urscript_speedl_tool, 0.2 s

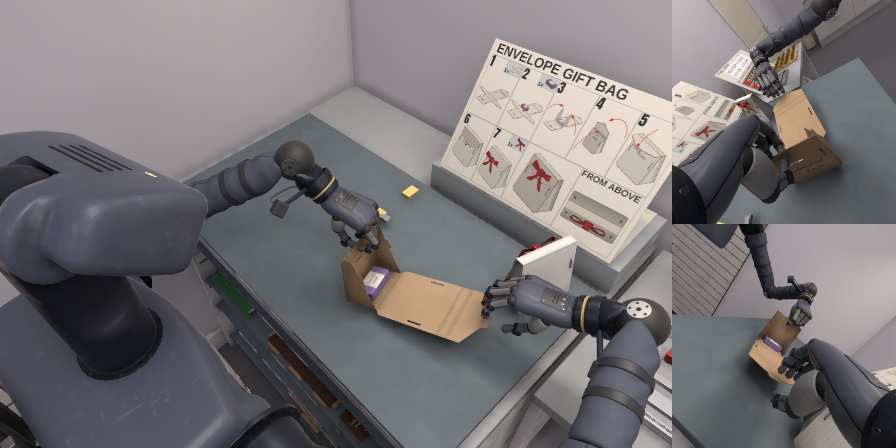R 231 767 478, -43 86 27, -73 -50 47, 28, tips 15 25 124, 21 68 125, 4 68 125, -12 70 122, -27 72 109. L -2 737 626, 15 99 -8, -88 17 44, 0, tips 17 -36 106, 20 -49 106, 6 -45 63, -10 -43 56, -22 -41 51. Base. Camera 1652, -5 72 69, 100 7 0

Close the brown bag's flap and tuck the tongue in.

speedl(in_tool([0.000, 0.000, 0.000, 0.00, 0.00, 0.00]), a=5) # right
rq_move(175) # right
set_thumb([0.000, 0.000, 0.000]) # right
set_index([0.000, 0.000, 0.000]) # right
set_middle([0.000, 0.000, 0.000]) # right
set_ring([0.000, 0.000, 0.000]) # right
set_little([0.000, 0.000, 0.000]) # right
speedl(in_tool([0.000, 0.000, 0.000, 0.00, 0.00, 0.00]), a=5) # left
rq_move(255) # left
set_thumb([0.006, -0.001, 0.000]) # left
set_index([0.001, -0.002, 0.006]) # left
set_middle([0.000, 0.000, 0.000]) # left
set_ring([0.000, 0.000, 0.000]) # left
set_little([0.000, 0.000, 0.000]) # left
set_base([0.000, 0.000, 0.00])
